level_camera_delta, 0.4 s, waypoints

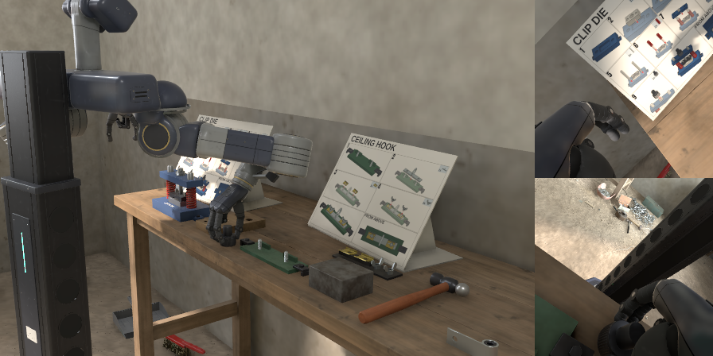R -106 503 1510, 0 100 0, -82 0 -57, 34, tips 15 21 124, 24 70 125, 6 71 125, -10 40 63, -21 39 56. L -510 323 2074, 0 100 0, -91 0 -42, 70, tips 15 -4 125, 24 -89 126, 7 -89 126, -10 -40 66, -22 -39 59. Base. Camera 526, 0 22 98, 100 0 0

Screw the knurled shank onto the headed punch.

R494460510500501500485t501523494i498488497m499487496r500501495l500500496 L500500500500500500501t500500500i500499500m500500500r500500500l501500499 B500500500
